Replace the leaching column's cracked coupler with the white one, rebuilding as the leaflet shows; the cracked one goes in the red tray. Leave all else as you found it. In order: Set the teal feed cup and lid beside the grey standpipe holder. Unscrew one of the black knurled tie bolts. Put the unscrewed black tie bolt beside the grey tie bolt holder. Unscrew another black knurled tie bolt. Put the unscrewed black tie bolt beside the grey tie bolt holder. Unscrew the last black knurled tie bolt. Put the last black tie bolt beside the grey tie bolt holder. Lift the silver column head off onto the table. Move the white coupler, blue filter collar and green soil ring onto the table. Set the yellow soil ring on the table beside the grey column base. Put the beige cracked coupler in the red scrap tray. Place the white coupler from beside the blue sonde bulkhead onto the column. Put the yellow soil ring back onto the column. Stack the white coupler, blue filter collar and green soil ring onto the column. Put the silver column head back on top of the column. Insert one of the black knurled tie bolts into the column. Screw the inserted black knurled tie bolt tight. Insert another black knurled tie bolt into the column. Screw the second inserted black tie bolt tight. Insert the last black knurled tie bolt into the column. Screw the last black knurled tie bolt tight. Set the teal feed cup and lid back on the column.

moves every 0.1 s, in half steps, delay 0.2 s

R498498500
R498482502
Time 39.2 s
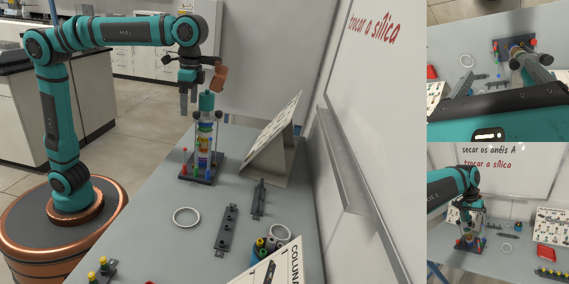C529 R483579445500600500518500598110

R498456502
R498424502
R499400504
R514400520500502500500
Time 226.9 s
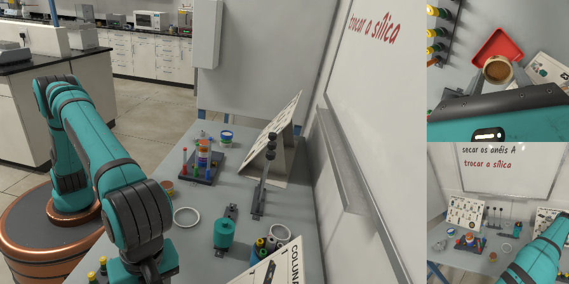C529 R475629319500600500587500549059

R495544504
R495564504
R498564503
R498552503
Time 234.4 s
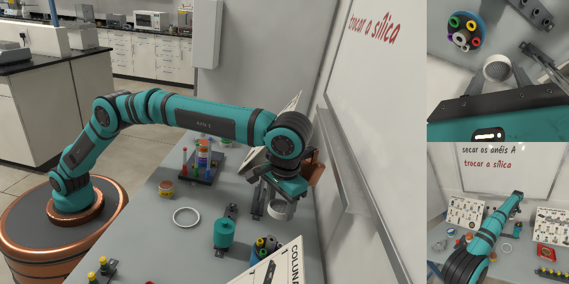C529 R548616374513599507453500588058

R396440536498542499500
R398450556497544501500
R399454568499544502500
R404458581500542500500
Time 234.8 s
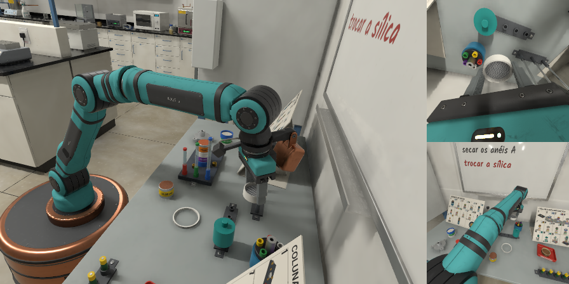C529 R530605376515599504477500597058

R410462591500542500500
R422466603500536500500
R433472614500526500500
R448478620500516500500
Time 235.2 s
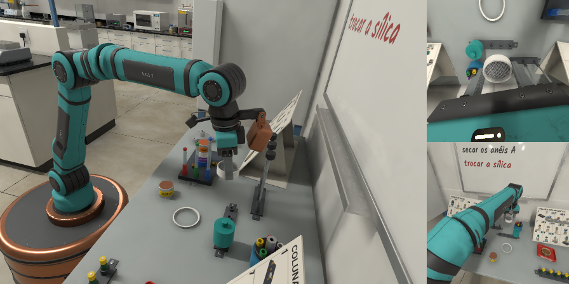C529 R513598390515599499504500600058

R461484629500510500500
R472488630500508502500
R478490632500508500500
R482492632502508500500
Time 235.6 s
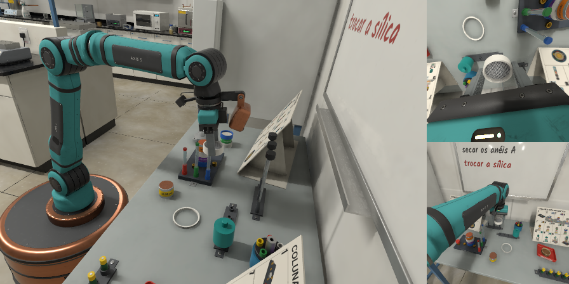C529 R504595412515599497514500599058

R482492635502508500500
R483492633502508500500
R483492634500508500500
R484504628500508500500
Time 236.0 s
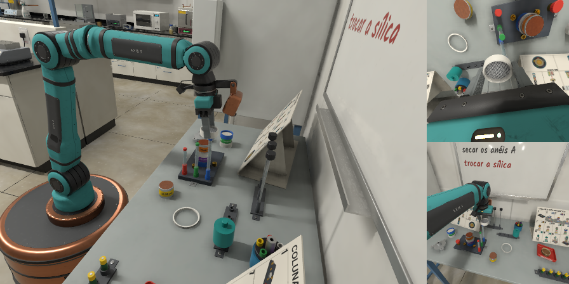C529 R501594436515599497520500598058

R484526620502508500500
R487558591
R491592554
R495604522
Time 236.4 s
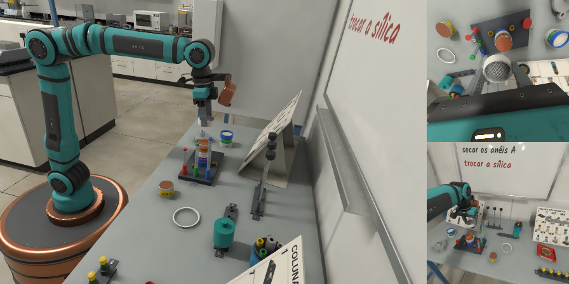C529 R498596458515599496525501597058

R497594505
R498562500
hold
R498508500
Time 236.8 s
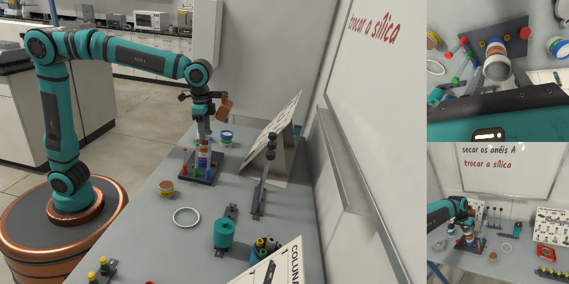C529 R498614463514599497525500597058

hold
hold
hold
hold
hold
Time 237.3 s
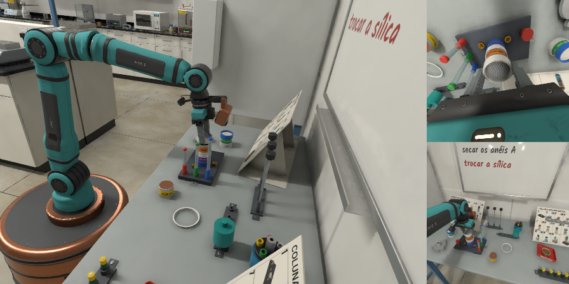C529 R498616463515599497525500597058

R498498499
hold
R498498499
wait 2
R498500500
R498504499
R498508499
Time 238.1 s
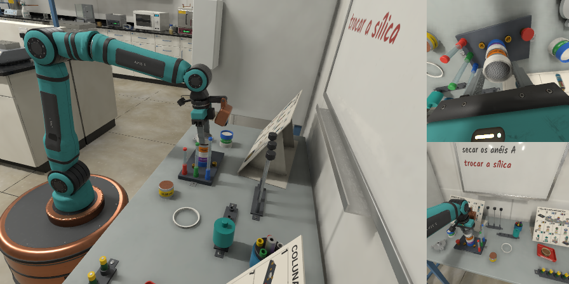C529 R498616462515599497525500597058

R498512500
R498512500
R498512500
R498510500
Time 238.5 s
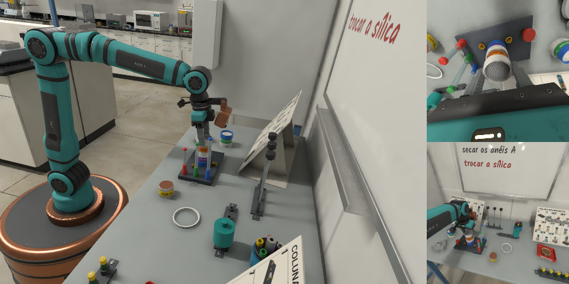C529 R498618462515599497525500597058

R498510500
R498508500
R498498500
hold
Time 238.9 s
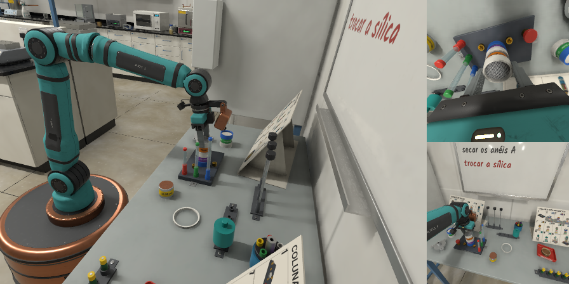C529 R498620462515599496525500597058

hold
hold
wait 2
R498498500500500500520
hold
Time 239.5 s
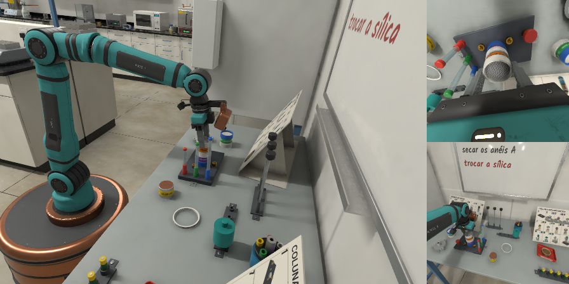C529 R498620462515599496525500597058

hold
hold
hold
R500478500
R500450500
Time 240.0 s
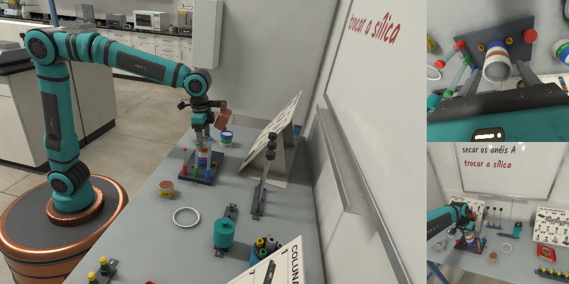C529 R498620462515599496525500597078

R498416500
R496392499
R488386487
R477394469500500502497
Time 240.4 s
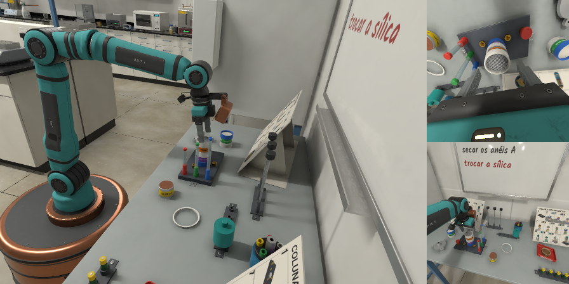C529 R498611462515599496525500597078

R461430444501500506500
R445472421502500508500
R434508405502500510500
R429524401501502510500
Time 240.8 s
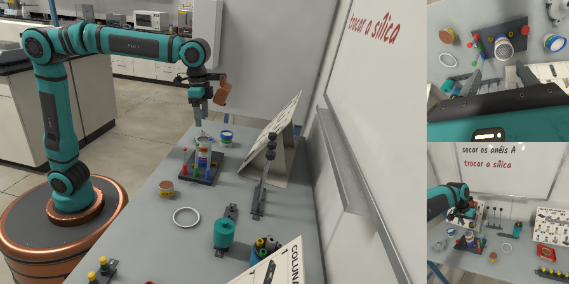C529 R493595456513599497525500597075

R429530401501502510500
R429532401501500510497
R431536402503500512500
R431540404501500512500
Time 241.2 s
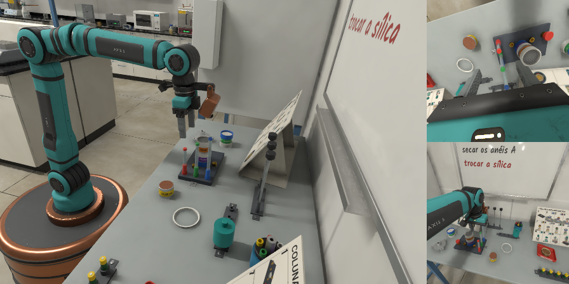C529 R481599438507600499526500597072

R443558418501500510500
R454582436
R473604462
R485614483
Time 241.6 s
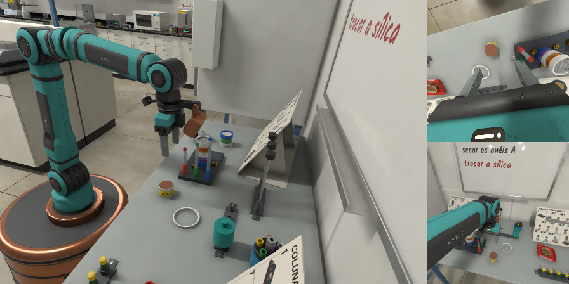C529 R470607422501600500525499597072

R495602497
R496580501
R499548502
R499522502500500500500
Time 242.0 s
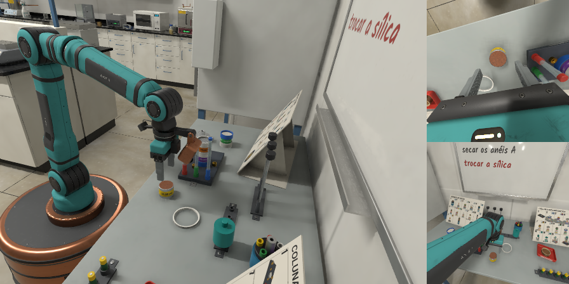C529 R468627418500600500525500597072

R499504502
hold
hold
hold
